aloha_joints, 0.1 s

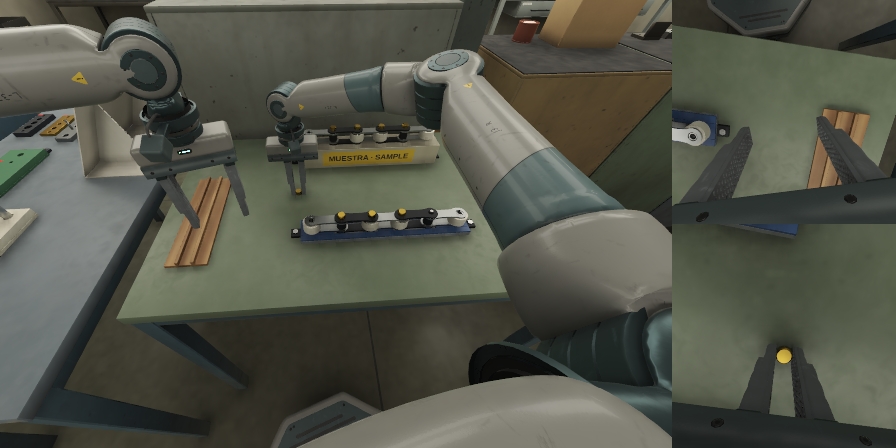R joints 95 21 -109 73 -80 75 -115, 721 -134 14, -1 0 -100, 26 96 0, 19. L joints 106 25 -93 110 -75 88 -96, 526 57 173, 0 0 -100, 0 100 0, 80. Torso joints 671. Camera 130 -28 533, 61 -24 -75, -36 -93 0
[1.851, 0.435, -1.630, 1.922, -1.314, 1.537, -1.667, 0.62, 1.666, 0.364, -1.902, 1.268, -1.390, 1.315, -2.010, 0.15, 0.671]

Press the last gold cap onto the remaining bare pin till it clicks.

[1.851, 0.435, -1.630, 1.923, -1.314, 1.537, -1.666, 0.62, 1.698, 0.376, -1.892, 1.288, -1.374, 1.342, -2.005, 0.07, 0.671]
